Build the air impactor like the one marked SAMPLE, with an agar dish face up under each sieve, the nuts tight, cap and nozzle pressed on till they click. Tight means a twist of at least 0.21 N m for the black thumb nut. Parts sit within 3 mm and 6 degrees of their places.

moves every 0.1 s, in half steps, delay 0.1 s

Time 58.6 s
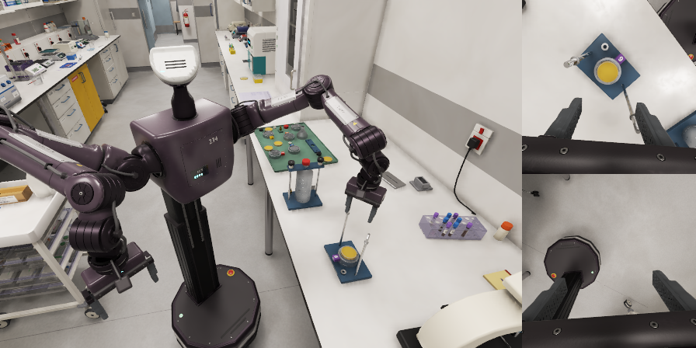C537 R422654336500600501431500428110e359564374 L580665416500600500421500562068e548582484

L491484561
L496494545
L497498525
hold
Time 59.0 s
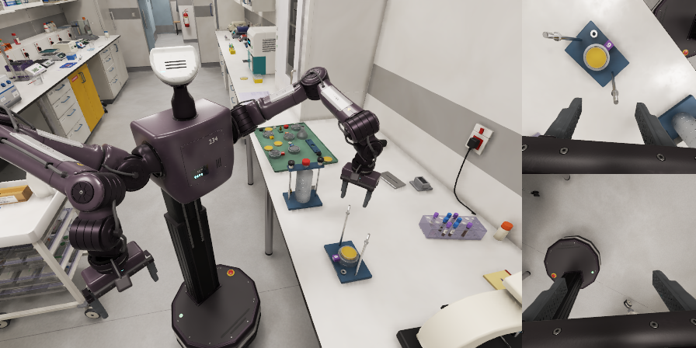C537 R422654337500600500431500428110e359564374 L578662427500600500421500562068e548581494

hold
hold
hold
B499502503
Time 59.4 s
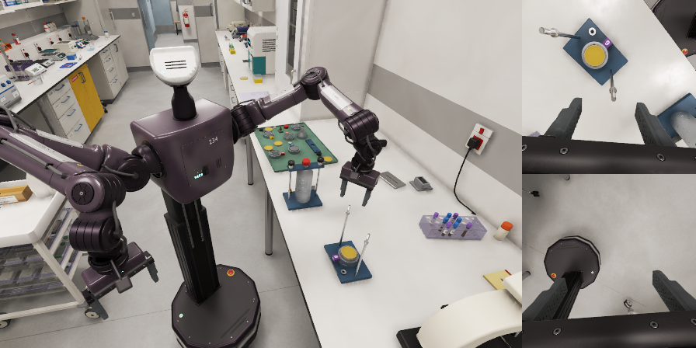C537 R422654336500600500431500428110e359564375 L578662427500600500421500562068e548581494

B494508512
B487516525
B479524539
B473532550
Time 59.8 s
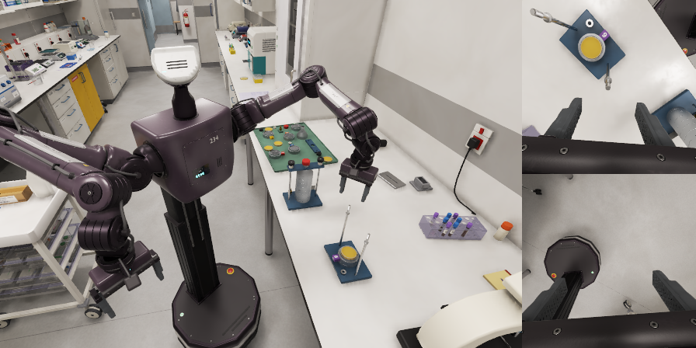C537 R429655341500600501435501424110e365564378 L580662439500600501418500558068e545581511

B468538560
B464541567
B461544571
B460545573
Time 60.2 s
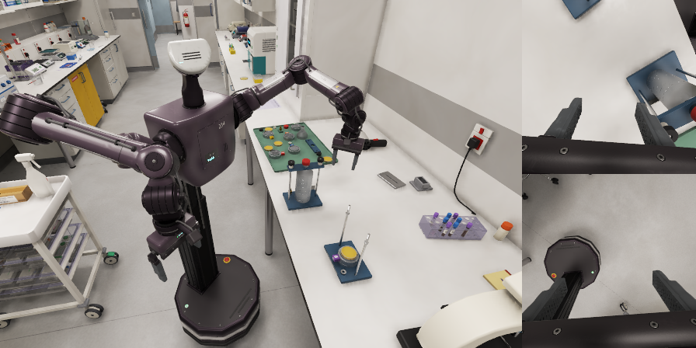C537 R452654368500600500451500413110e383564391 L582662493500600500409500541068e533581557

B461544573
B463542570
B465540564
B470535556
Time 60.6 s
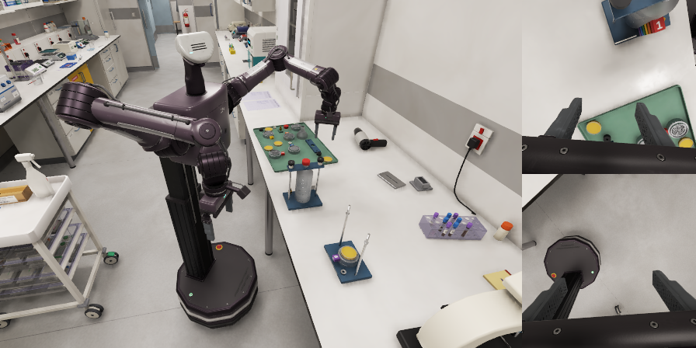C537 R472654400500600500471500404110e399564408 L571662551500600500402500520068e511581601

B475529547
B482521535
B489513522
B496505509
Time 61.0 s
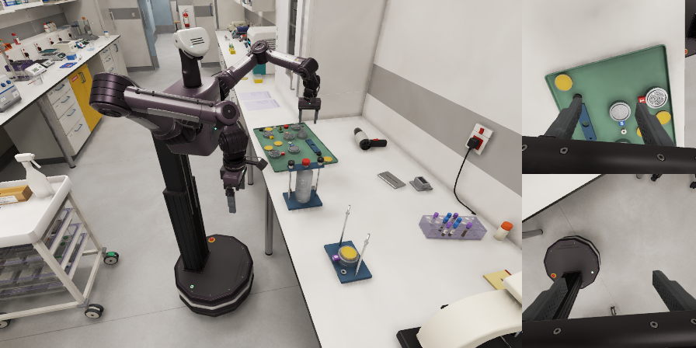C537 R479654422500600500483500401110e407564418 L558662584500600500400500507068e495581622

hold
hold
hold
hold
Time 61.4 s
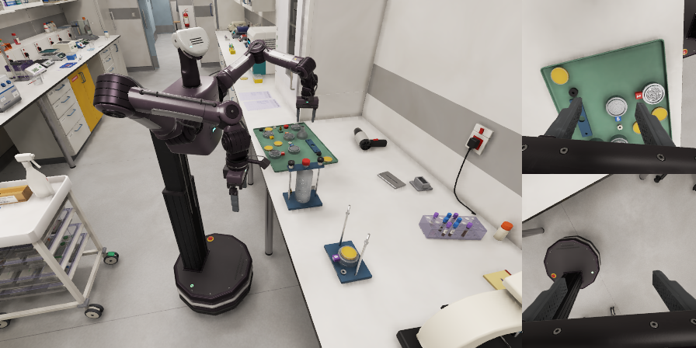C537 R481655421499600501484500401110e407564418 L558662584500600500400500507068e495581623

hold
L495506510
L496518512500502500500
L494534519500506500500
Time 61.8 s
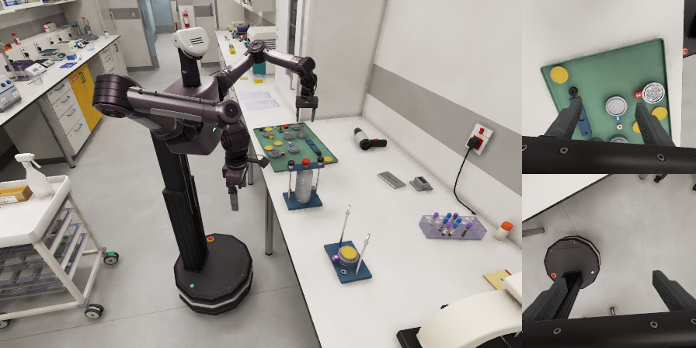C537 R480654423500600500484500401110e406564418 L557663586500600500400500507068e495582624

L492548529500512500524
L489562543500522500500
L486572553500530500500
L485578555499532498500
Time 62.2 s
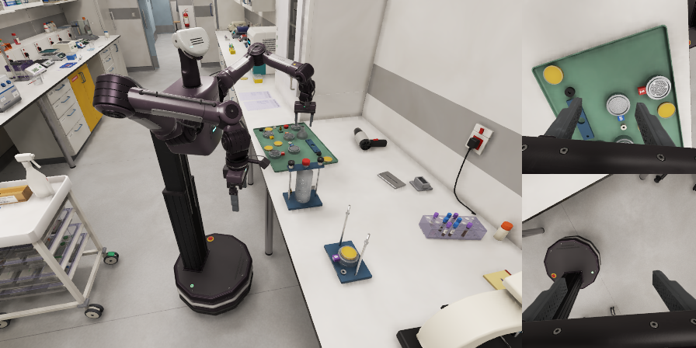C537 R480654422500600500484500401110e406564418 L556675593499600500402499520075e493588630

L485580555499534498500e494546528
R498500501 L486580553500534500500e492558531
L488580552500534500500e490560530
L488578552500532500500e491554523
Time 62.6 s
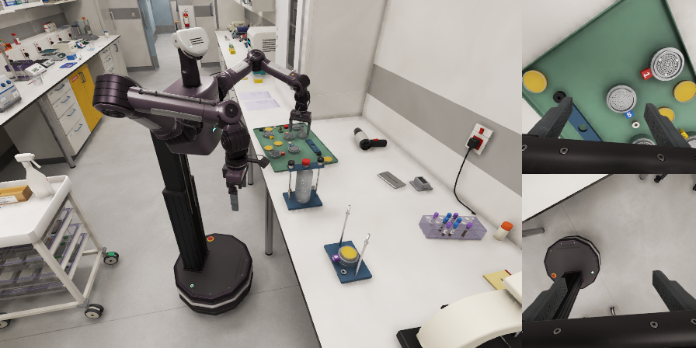C537 R480654422500600500484500401110e407564418 L553693605499600500410500544092e490600637

L485574551500530500500e490548519
L487564544499524498500e490540514
L488552537499518498500e495534508
L492536524
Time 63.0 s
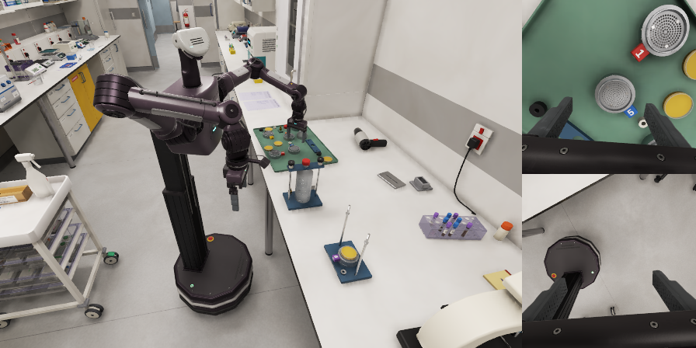C537 R480654422500600500484500401110e407564418 L551707615499600500420500560092e488607640

L495522515502502499500
hold
L498500501
hold
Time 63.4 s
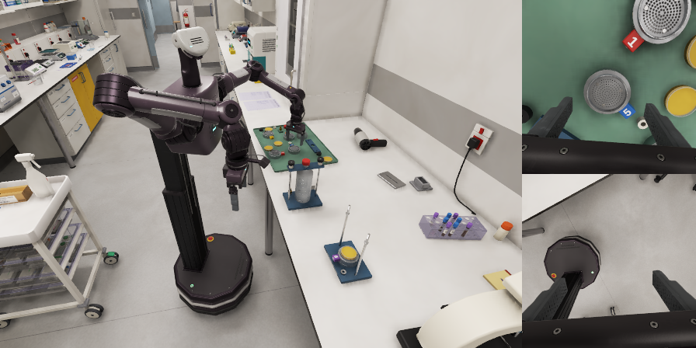C537 R480654423500600500484500401110e407564418 L550713619500600500423499564092e488610641

L496498500
hold
L497504499
L499514498
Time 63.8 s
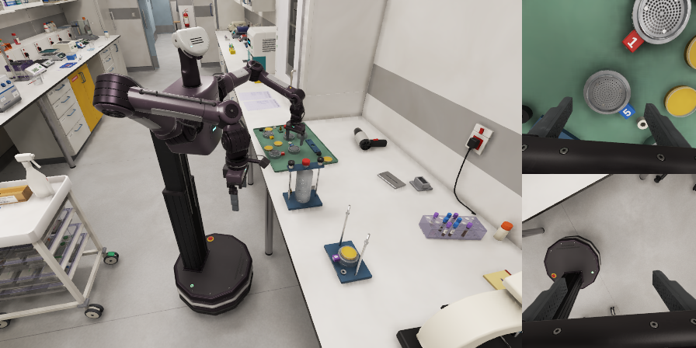C537 R480654422500600500484500401110e407564418 L550713619500600500423499564092e488610641

L499530498e510520494
L497542497
L497544499
L499540498499502498500
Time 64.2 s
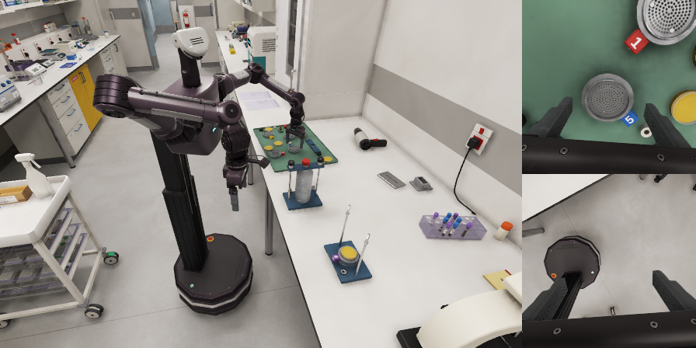C537 R480654422500600500484500401110e407564418 L550721618499600500423499564092e490615639

L497530499
L496516500500500500477
L498506501
hold
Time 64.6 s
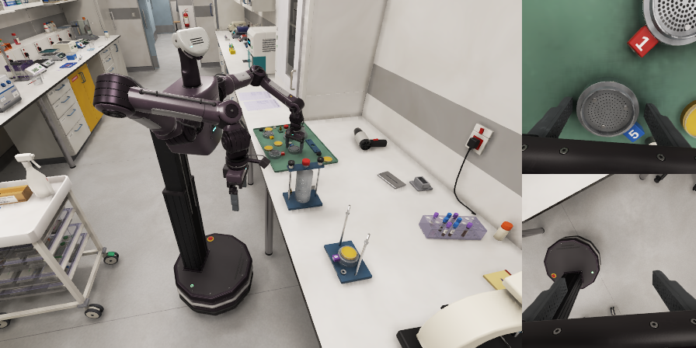C537 R480654422500600500484500401110e407564418 L550726618500600500423499564092e491616638

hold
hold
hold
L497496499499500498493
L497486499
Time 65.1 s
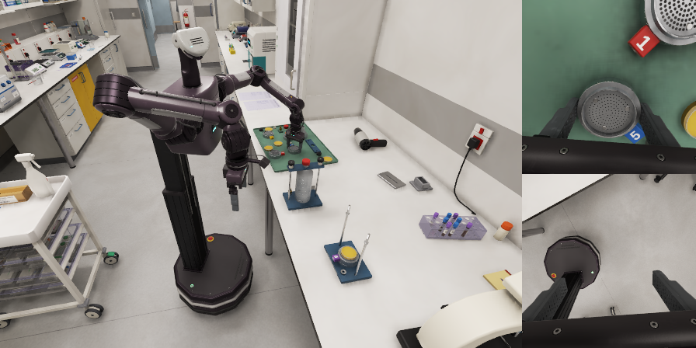C537 R480654422500600500484500401110e407564418 L550727618500600500423500564076e491616638

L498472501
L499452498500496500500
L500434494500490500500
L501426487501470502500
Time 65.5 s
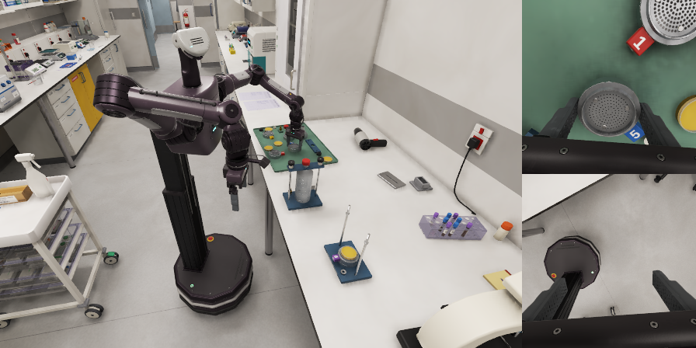C537 R480654423500600500484500401110e407564418 L550721618500600500422500563076e489615640

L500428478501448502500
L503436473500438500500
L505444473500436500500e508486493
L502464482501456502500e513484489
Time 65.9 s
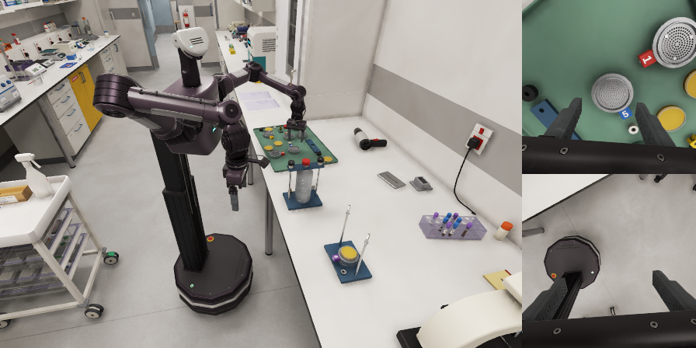C537 R480654422500600500484500401110e407564418 L551706614501600500406501534069e487611641

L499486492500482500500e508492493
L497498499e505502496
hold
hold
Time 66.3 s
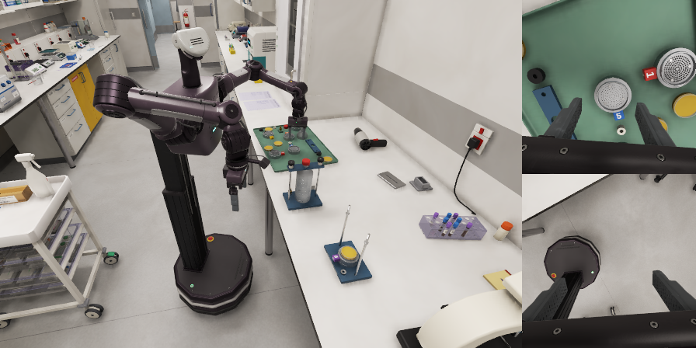C537 R480654422500600500484500401110e407564418 L552701611500600500401500514069e488610641

hold
L497506503500506500500
L495514508500514500524
L494524513500530500500
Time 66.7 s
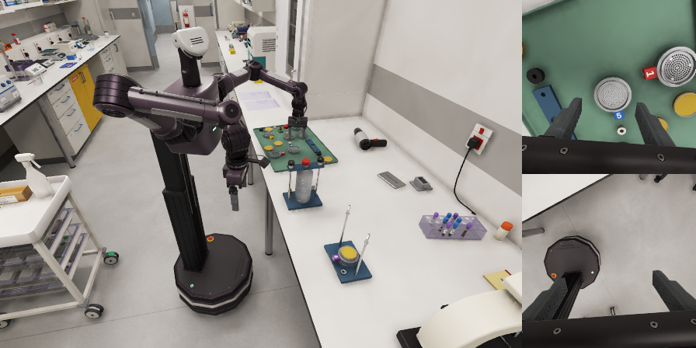C537 R480654422500600500484500401110e407564418 L552703612500600500401500517069e488610641

L493532515500544500500
L491534516500548500500
L493532515500546500500
L494526513500534500500
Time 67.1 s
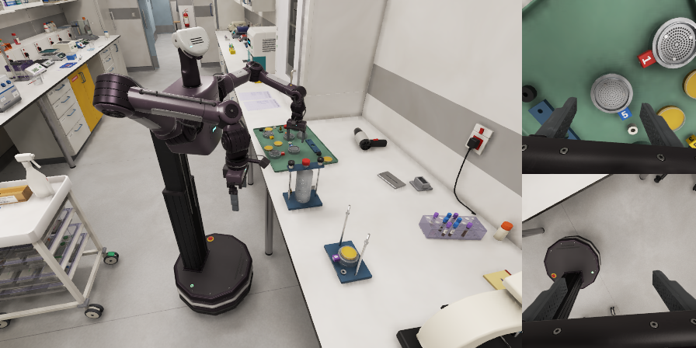C537 R480654422500600500484500401110e407564418 L551710615500600500412500547093e488612641

L495518510499520498500
L496508506499510498500
hold
hold
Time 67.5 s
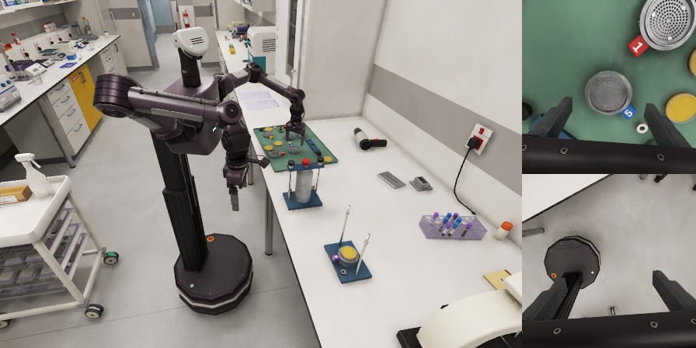C537 R480654422500600500484500401110e407564418 L550713617500600500420500560093e487613641

L497498499
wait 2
L499498496
hold
L497498499
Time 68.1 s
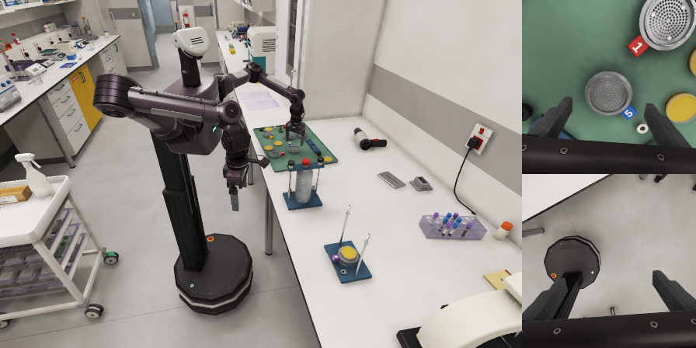C537 R480654422500600500484500401110e407564418 L550713617500600500419500559093e487613641

hold
hold
L498504501
L498514501
L498530501
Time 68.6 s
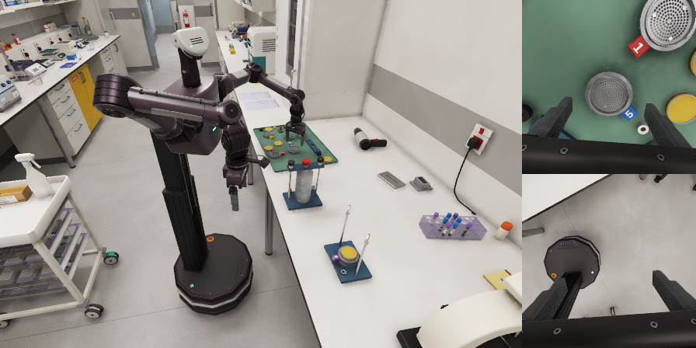C537 R480654422500600500484500401110e407564418 L550715617500600500419500559093e488613641

L498542501500498500500
L498544501
L497538499e517508487
L497528499
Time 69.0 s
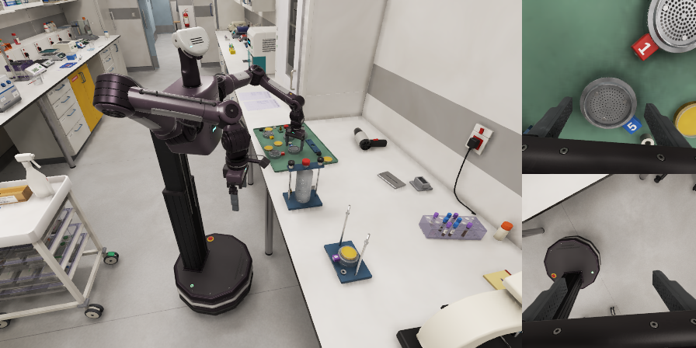C537 R480654422500600500484500401110e407564418 L550723617500600500419500558093e490616639

L497516499500500500477
L498508501
hold
hold
